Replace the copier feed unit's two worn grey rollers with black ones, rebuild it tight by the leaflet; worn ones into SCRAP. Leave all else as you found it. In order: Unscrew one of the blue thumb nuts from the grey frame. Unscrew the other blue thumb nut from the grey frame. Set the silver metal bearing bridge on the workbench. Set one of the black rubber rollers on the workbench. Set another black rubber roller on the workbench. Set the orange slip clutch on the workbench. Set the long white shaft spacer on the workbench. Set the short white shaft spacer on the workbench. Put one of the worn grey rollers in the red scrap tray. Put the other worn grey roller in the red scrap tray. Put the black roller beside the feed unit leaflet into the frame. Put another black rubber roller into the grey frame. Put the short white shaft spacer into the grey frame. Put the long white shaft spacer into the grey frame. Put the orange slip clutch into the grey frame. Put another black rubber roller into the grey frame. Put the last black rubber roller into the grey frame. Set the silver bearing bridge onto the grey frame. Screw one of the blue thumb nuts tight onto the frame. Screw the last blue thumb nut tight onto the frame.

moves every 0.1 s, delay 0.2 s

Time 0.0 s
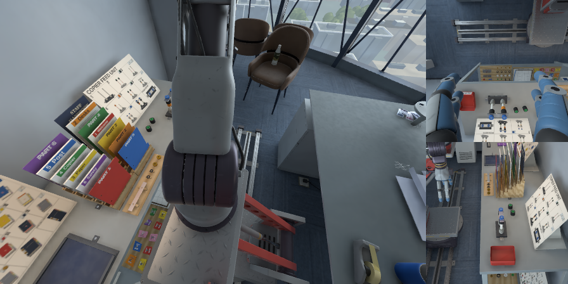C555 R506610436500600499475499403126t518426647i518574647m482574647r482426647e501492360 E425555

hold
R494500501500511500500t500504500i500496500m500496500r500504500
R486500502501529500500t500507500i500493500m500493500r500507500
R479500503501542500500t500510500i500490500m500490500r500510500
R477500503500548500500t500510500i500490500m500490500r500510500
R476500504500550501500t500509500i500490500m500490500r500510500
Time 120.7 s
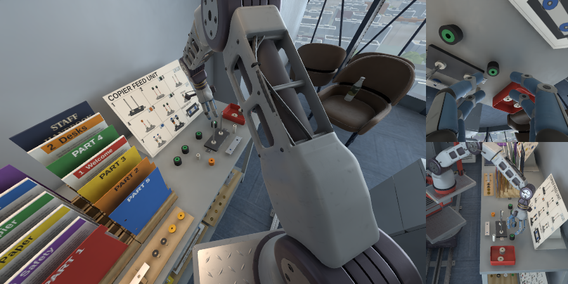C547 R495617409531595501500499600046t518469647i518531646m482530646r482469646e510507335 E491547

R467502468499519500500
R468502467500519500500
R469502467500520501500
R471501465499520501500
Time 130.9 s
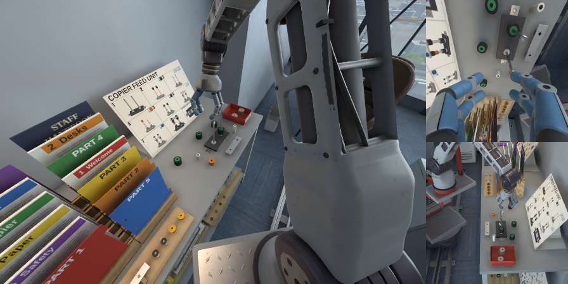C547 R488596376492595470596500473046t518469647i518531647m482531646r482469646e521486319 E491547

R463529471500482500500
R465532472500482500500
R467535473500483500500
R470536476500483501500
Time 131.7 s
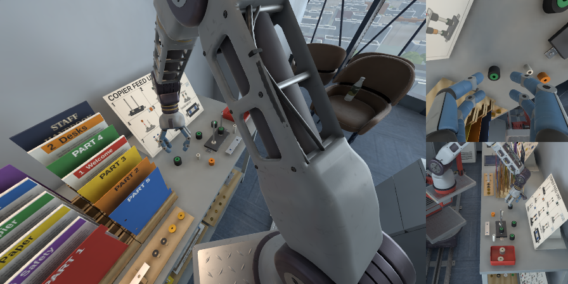C547 R463621356506595469598500520046t518469647i518531647m482531646r482469646e499497319 E491547

hold
hold
R500509501
R501519501
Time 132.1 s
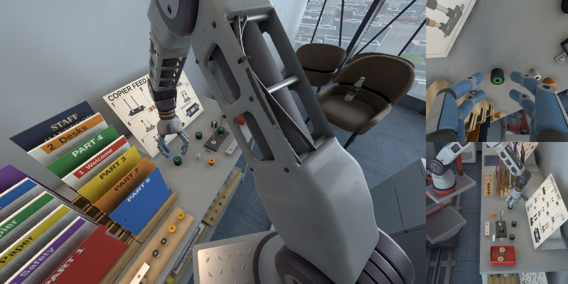C547 R462623355507595470597500522046t518469647i518531647m482531646r482469646e498497319 E491547

R501523501
R501519501t500502500i500498500m500499500r500501500
R500515501t500505500i500494500m500495500r500505500
R500510500t500509500i500491500m500492500r500508500
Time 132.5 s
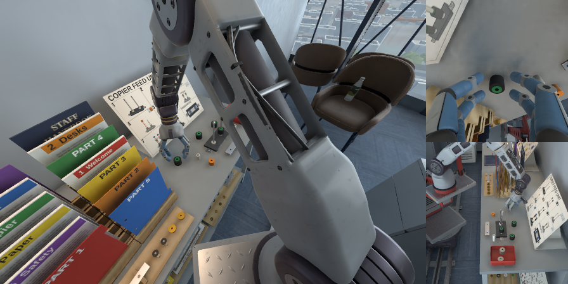C547 R463631356507595469597500522046t518470647i518531647m482531646r482470646e496502323 E491547

R500505500t500505500i500495500m500494500r500510500
R500502500t500505500i500495500m500496500r500504500
Rt500503500i500496500m500496500r500504500
Rt500507498i500489497m500490497r500509497
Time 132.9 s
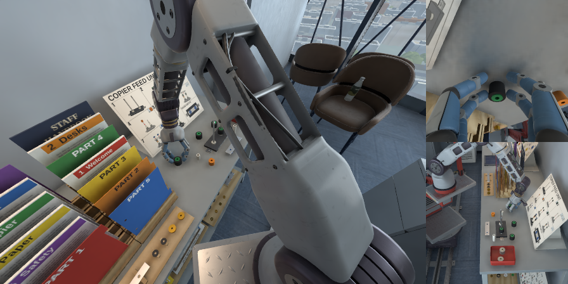C547 R463634356507595469598500522031t518477647i518524647m482524646r482477646e495503324 E491547

Rt500515494i500477491m500477491r500522491
Rt500521490i500470485m500469485r500531485
Rt500513494i500482491m500474489r500526489
R500499500t500488505i500516507m500498501r500501501
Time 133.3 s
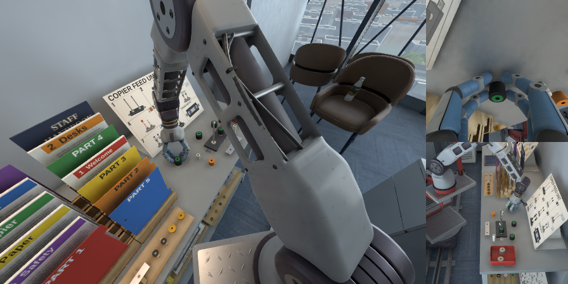C547 R463634356507595470598500522000t518492642i518504640m482521645r482479645e495503324 E491547

R500495500m500498502r500501502
R500488501500498500500
R503475503500491500500r500504500
R507463506500482500500m500496499
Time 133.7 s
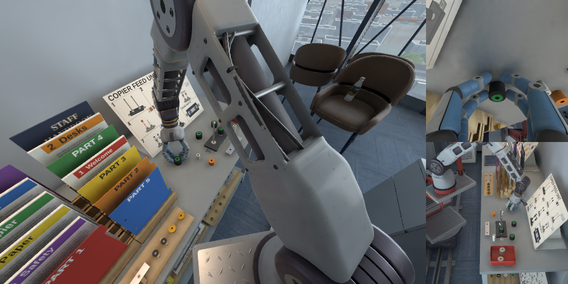C547 R463631356508595470597500525023t518480646i518519646m482522648r482477648e496502323 E491547

R515457512501475500500m500495499r500505499
R523457517500472500500r500505499
R529458520500471499500r500506498
R532461521500471499500m500494498
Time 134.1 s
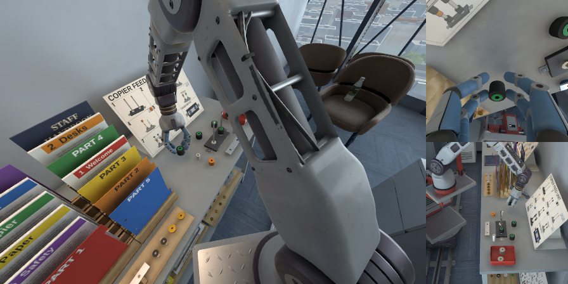C547 R469615361516595474584501554025t518480646i518520647m482522648r482477648e501494318 E491547

R534464522500471499500r500507498
R536468523500471499500m500493498r500507498
R538473524500471499500m500493498
R539479523500472499500r500508497
